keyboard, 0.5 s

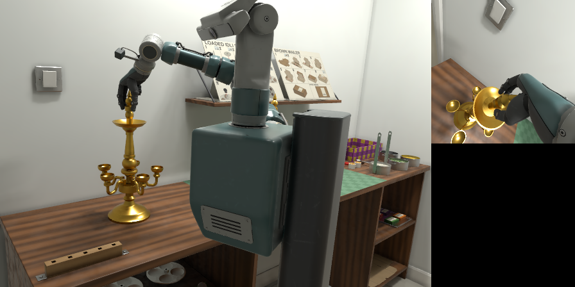R -288 136 1188, -1 100 -1, -71 0 71, 35, tips 15 21 125, 25 71 126, 6 72 125, -10 41 57, -22 41 51. Base. Camera 534, 1 21 98, 100 -5 0

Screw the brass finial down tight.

> d1 r1 w1 q58 x11 thumb 0 8 0 index -1 -6 0 middle 0 -5 0 ring 0 0 7 little 0 -2 8
